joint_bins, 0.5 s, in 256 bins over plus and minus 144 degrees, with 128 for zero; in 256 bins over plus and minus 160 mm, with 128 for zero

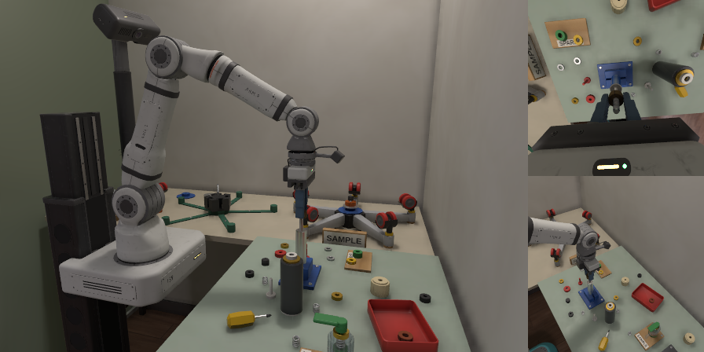R joints -4 13 108 0 60 4, 523 29 180, 0 -1 -100, 0 -100 1, 26. Torso joints 409. Camera 704 -822 465, -30 93 -22, 95 31 -1

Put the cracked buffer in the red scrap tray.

129 128 121 128 136 127 0 128
